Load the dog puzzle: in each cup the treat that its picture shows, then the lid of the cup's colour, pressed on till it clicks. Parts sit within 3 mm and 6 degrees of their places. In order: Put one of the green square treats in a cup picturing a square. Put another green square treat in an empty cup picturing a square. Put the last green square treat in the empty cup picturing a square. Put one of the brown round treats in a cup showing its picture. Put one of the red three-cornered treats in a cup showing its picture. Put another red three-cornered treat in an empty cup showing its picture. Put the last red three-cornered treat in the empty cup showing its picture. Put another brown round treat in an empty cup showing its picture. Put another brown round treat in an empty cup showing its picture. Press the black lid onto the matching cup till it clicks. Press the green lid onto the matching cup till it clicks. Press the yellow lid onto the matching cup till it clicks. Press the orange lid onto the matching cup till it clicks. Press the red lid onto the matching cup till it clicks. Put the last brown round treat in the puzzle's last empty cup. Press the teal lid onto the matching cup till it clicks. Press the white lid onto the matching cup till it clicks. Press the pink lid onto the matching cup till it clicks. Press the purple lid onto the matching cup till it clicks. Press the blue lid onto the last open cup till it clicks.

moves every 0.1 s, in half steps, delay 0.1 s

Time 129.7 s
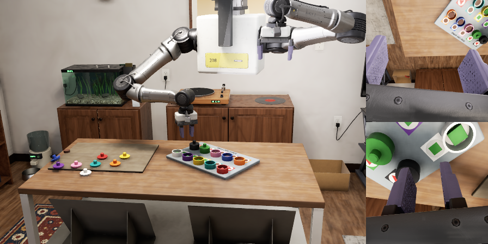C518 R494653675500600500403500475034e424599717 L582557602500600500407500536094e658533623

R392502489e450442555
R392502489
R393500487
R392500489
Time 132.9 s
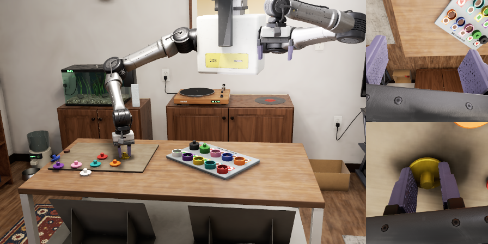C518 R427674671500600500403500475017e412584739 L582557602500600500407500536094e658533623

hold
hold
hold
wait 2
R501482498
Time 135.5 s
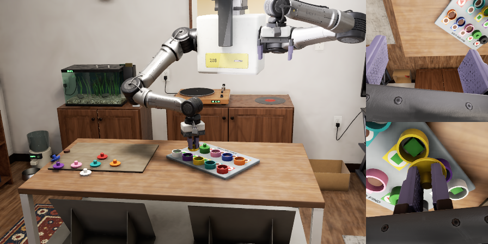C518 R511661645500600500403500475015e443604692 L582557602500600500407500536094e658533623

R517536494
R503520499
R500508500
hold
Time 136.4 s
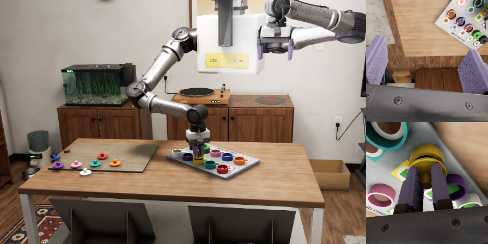C518 R512667645500600500403500475015e446607692 L582557602500600500407500536094e658533623

R500522500
R500518500
R500518500
R500520500
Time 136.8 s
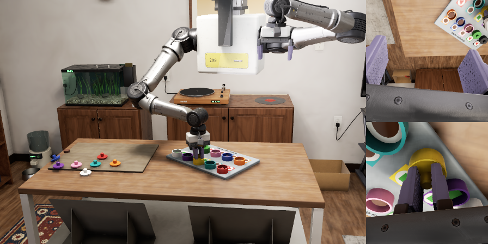C518 R512668645500600500403500475015e447608692 L582557602500600500407500536094e658533623

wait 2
R499512502
R499504502500500500514
R499502502
hold
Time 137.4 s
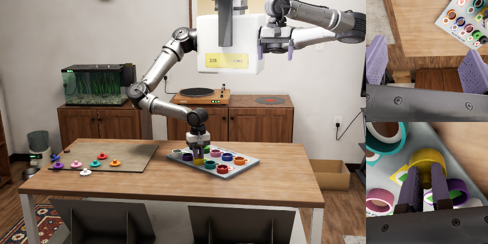C518 R512668645500600500403500475015e447608692 L582557602500600500407500536094e658533623

hold
hold
hold
R496502498
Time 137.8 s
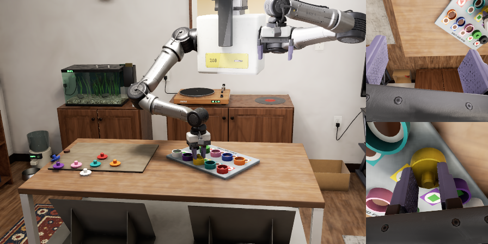C518 R513668645500600500403500474028e447608692 L582557602500600500407500536094e658533623

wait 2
R494482500
R486460498500500500506
R464440498
R439436501
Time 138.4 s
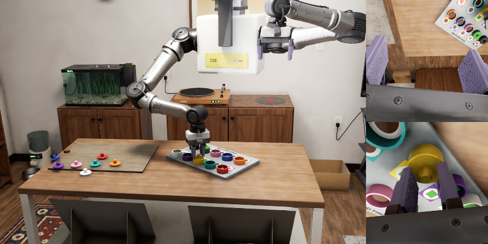C518 R509661645500600500403500474029e443604692 L582557602500600500407500536094e658533623

R410448503
R393468502
R384486503
R383496502
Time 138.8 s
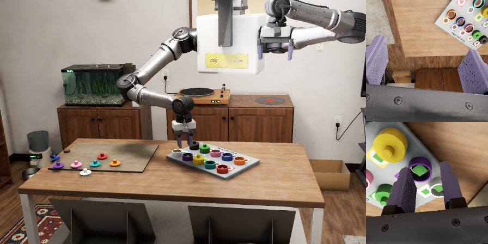C518 R488653646500600500403500474034e429596701 L582557602500600500407500536094e658533623

R383500502
R381500501
R383500502499500502500
R383500502
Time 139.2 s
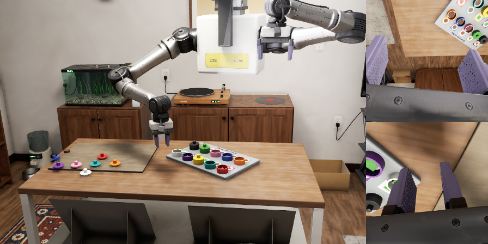C518 R467653646500600500403500474034e420589713 L582557602500600500407500536094e658533623

R383500500
R383502502
R384504503e479472530
R385510501
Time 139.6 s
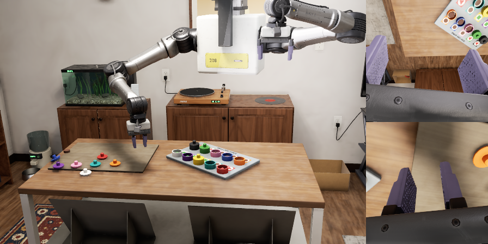C518 R442654647500600500403500475034e415584721 L582557602500600500407500536094e658533623

R394522500
R413536501
R445542503
R472538499
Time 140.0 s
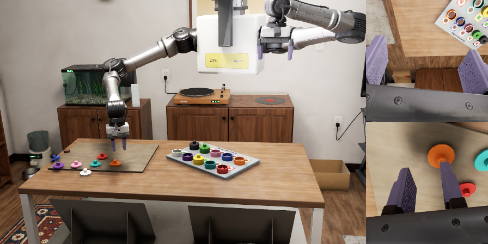C518 R422659647500600500403500475034e414584723 L582557602500600500407500536094e658533623

R492524499
hold
hold
R502500501
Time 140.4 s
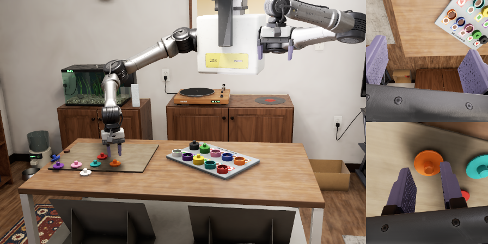C518 R420663647500600500403500475034e415585722 L582557602500600500407500536094e658533623

R501502503
R498512510
R496524516
R495540517
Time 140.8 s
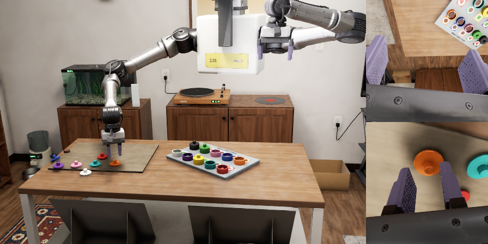C518 R420665649500600500403500475034e415586723 L582557602500600500407500536094e658533623

R497546514
R499542508
R499528502
R500514500
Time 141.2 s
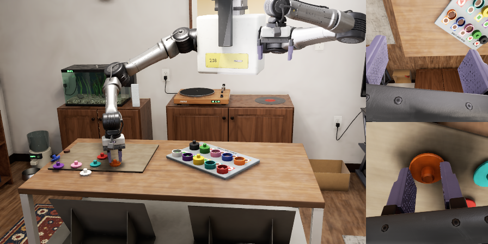C518 R419674651500600500403500475034e417589723 L582557602500600500407500536094e658533623

R500504500
hold
hold
R500500500500500500474
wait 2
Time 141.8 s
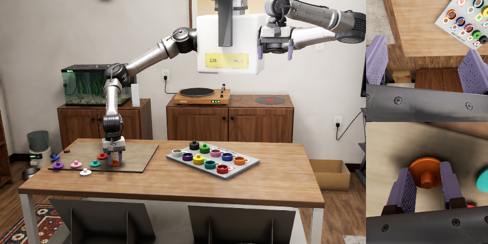C518 R419674651500600500403500475034e417589723 L582557602500600500407500536094e658533623

hold
hold
hold
hold
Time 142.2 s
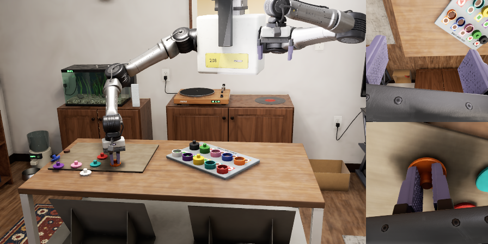C518 R419674651500600500403500475015e417589723 L582557602500600500407500536094e658533623

hold
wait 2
R501482498
R504460500
R516434498
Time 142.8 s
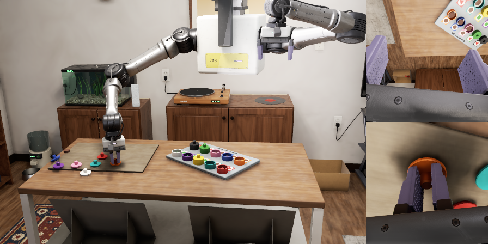C518 R420670651500600500403499474015e416588724 L582557602500600500407500536094e658533623

R533422498
R560426496
R582440494
R600464493501500498500
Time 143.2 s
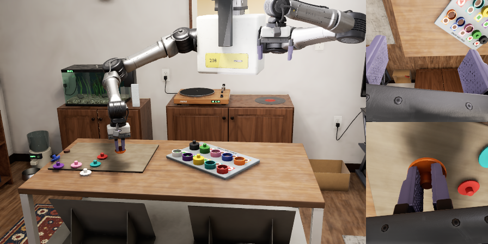C518 R433655650499600500403499475015e413583725 L582557602500600500407500536094e658533623

R609482492
R611496493e518516462
R611500493e522520457
R611498491e526524452
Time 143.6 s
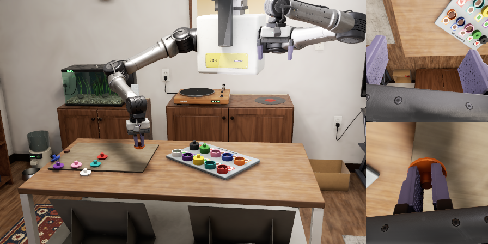C518 R456653648500600500403500475015e417586718 L582557602500600500407500536094e658533623

R613500494e530528452
R611500493
R611500493
R611502493
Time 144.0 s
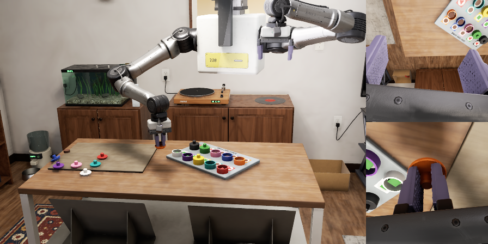C518 R477653647500600500403500475015e424592708 L582557602500600500407500536094e658533623

R611500493
R609500492
R611498493
R611500493
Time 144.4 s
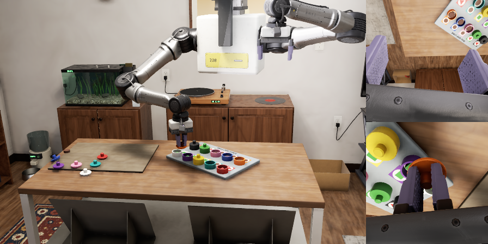C518 R503653645500600500403500475015e436599695 L582557602500600500407500536094e658533623

R611500493
R611500493
R611500491
R611500491
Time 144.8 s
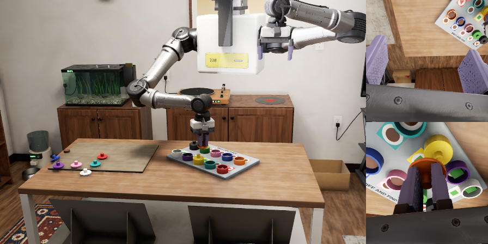C518 R523653643500600500403500475015e452605684 L582557602500600500407500536094e658533623

R611500493
R609506492
R606516493
R593530495
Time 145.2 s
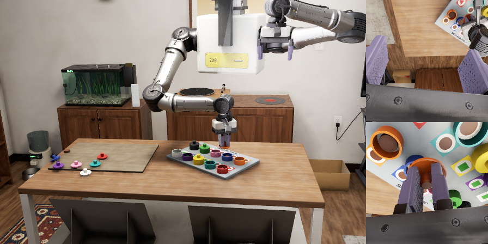C518 R546655642500600500403500475015e472608676 L582557602500600500407500536094e658533623

R573542495
R545546497
R522538500
R504522500
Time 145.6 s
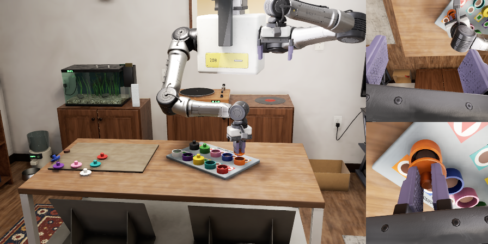C518 R557663641500600500403500475015e483612675 L582557602500600500407500536094e658533623

hold
hold
hold
R497506501
R497516501
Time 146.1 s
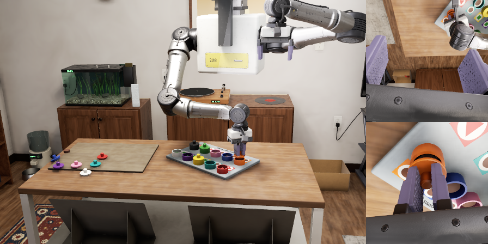C518 R557664641500600500403500475015e483612676 L582557602500600500407500536094e658533623

R499522502
R501520503
R500516500
R498512499
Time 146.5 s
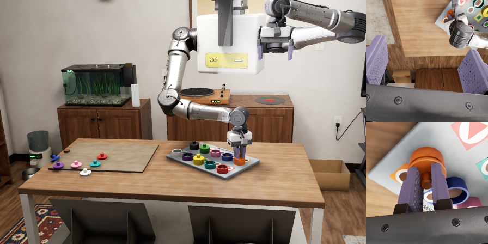C518 R557668641500600500403500474015e483613677 L582557602500600500407500536094e658533623

R498514499
R497518501
hold
R498518499
hold
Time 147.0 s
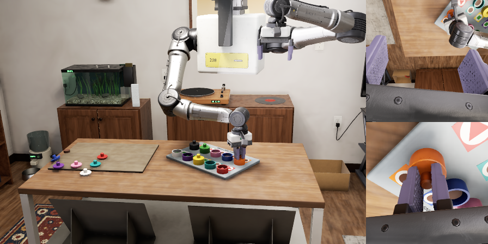C518 R557668641500600500403500474015e483613677 L582557602500600500407500536094e658533623

hold
R498510499
R498504499500500500514
hold
R498502499
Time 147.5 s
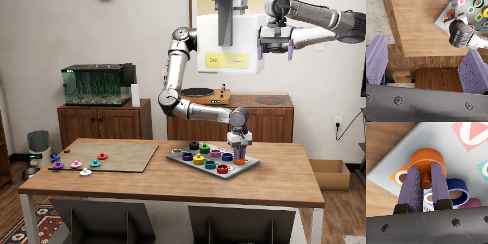C518 R557668641500600500403500474015e483613676 L582557602500600500407500536094e658533623

hold
hold
hold
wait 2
R496484500
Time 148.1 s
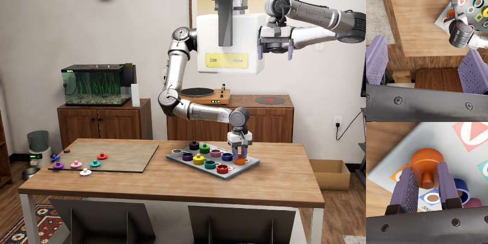C518 R557668641500600500403500474028e483613676 L582557602500600500407500536094e658533623

R488462502500502500506
R468442504
R444436510500500500500
R417450514
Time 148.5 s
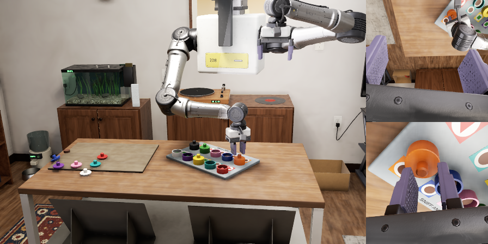C518 R550658642500600500403500475031e475610676 L582557602500600500407500536094e658533623

R401468516
R393486519
R390494520
R388500520
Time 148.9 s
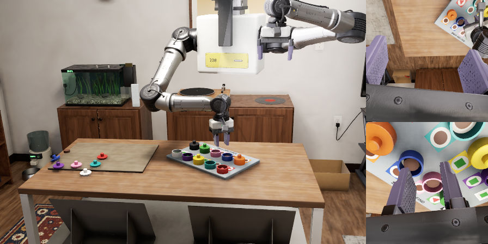C518 R532654646500600500403500475034e456606683 L582557602500600500407500536094e658533623

R388500520
R388502520
R388502520
R388500520
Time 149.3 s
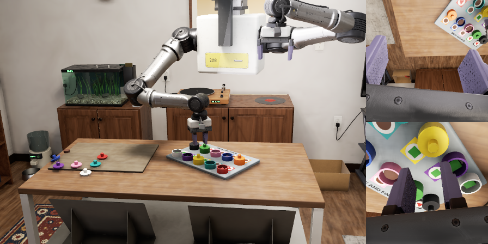C518 R505654651500600500403500475034e437601696 L582557602500600500407500536094e658533623

R389500518
R391500518
R390500520
R388500520
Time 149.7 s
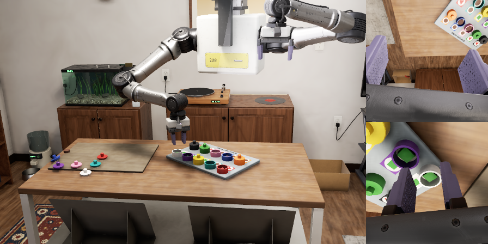C518 R482654655500600500403500475034e424594710 L582557602500600500407500536094e658533623

R388500520
R389500518
R388502520
R390502520
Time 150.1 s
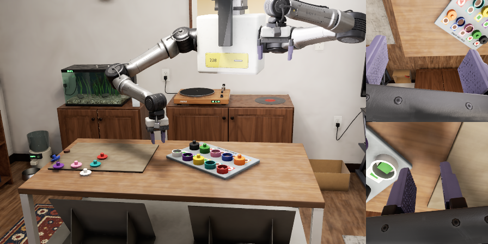C518 R462654658500600500403500475034e415586724 L582557602500600500407500536094e658533623

R390500520
R389498518
R388500520e482464544
R388500520
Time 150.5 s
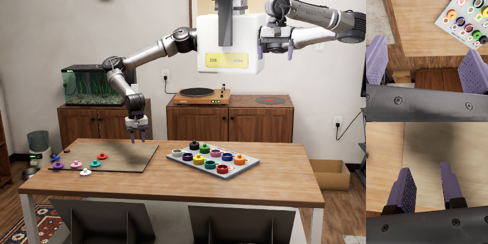C518 R439653662500600500403500475034e411579735 L582557602500600500407500536094e658533623

R389500518
R391504518
R393512519
R403526517
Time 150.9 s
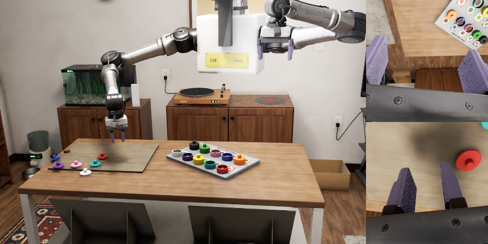C518 R416654667500600500403500475034e409575742 L582557602500600500407500536094e658533623

R421536513
R451540510
R476536505
R494524500
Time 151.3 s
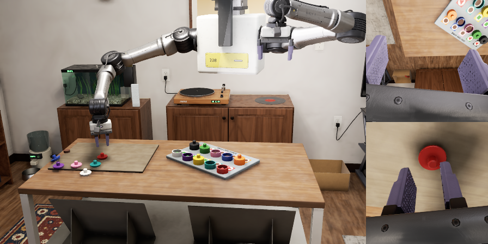C518 R401661669501600500403501475034e410578741 L582557602500600500407500536094e658533623

hold
hold
hold
R499512508
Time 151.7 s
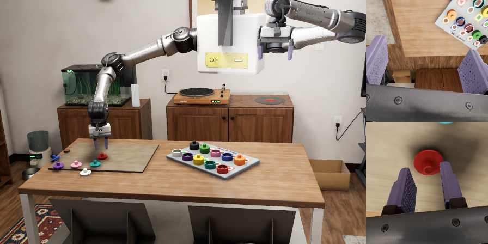C518 R401663669500600500403500475034e410578740 L582557602500600500407500536094e658533623

R496524516
R495538517
R495544511
R500540506
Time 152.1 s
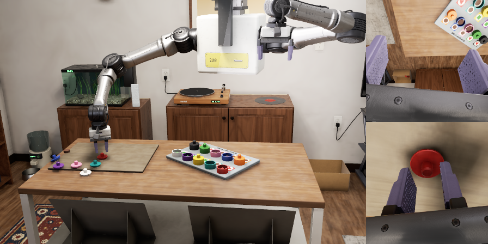C518 R400671672500600500403500475034e411581740 L582557602500600500407500536094e658533623

R501528503
R498512499
R500504500
hold
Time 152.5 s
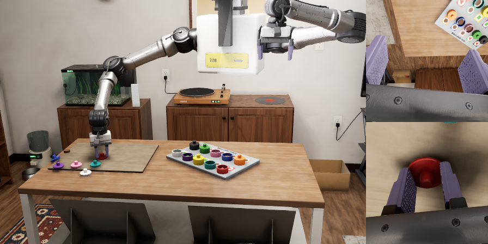C518 R400674672500600500403500475034e412583739 L582557602500600500407500536094e658533623

hold
R500500500500500500474
hold
hold
hold
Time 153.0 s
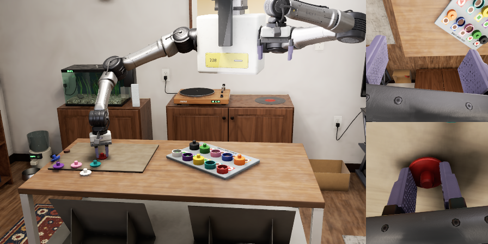C518 R400674672500600500403500475024e412583740 L582557602500600500407500536094e658533623

hold
hold
hold
hold
R501480498
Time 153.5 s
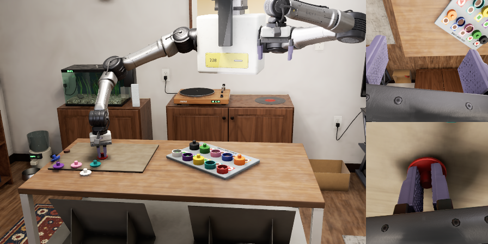C518 R400674672500600500403500475015e412583740 L582557602500600500407500536094e658533623

R505456498
R516430493
R536420486
R562426475e490470503
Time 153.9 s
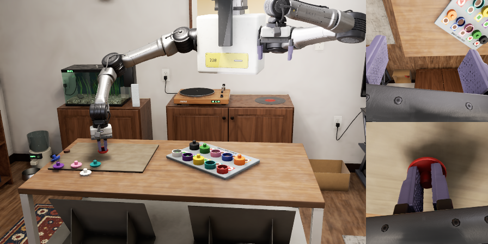C518 R404661671500600500403500475015e410577743 L582557602500600500407500536094e658533623

R586444468e495484485
R601468463
R606488461
R609498460
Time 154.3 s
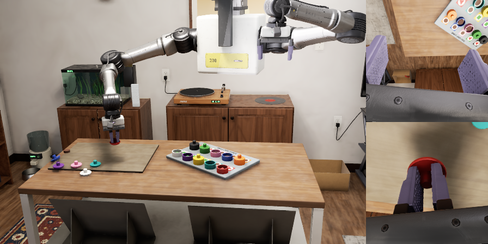C518 R423654664500600500403500475015e410577738 L582557602500600500407500536094e658533623

R610500458500500500500
R610500458
R607500459
R606500461
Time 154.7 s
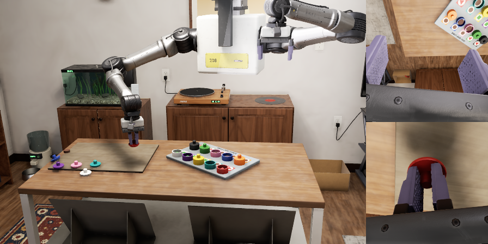C518 R449653654500600500403500475015e414583726 L582557602500600500407500536094e658533623

R609500460e532528427
R609500460
R608500457
R609502460
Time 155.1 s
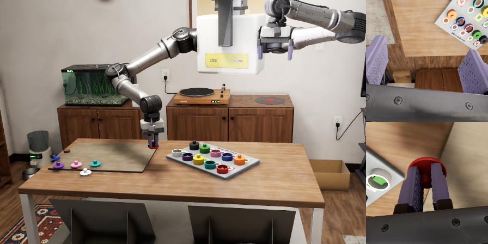C518 R469653646500600500403500475015e421590710 L582557602500600500407500536094e658533623

R607500459
R609500460
R609500460
R609500460
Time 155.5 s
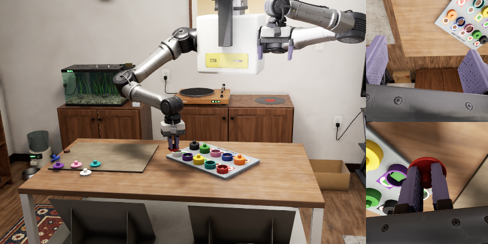C518 R494654637500600500403500475015e434596695 L582557602500600500407500536094e658533623

R607500459
R607500459
R607500459
R606506461
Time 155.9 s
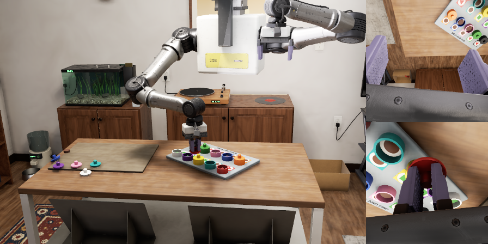C518 R517654628500600500403500475015e451600681 L582557602500600500407500536094e658533623

R605514460
R593530467
R576542473
R545546484
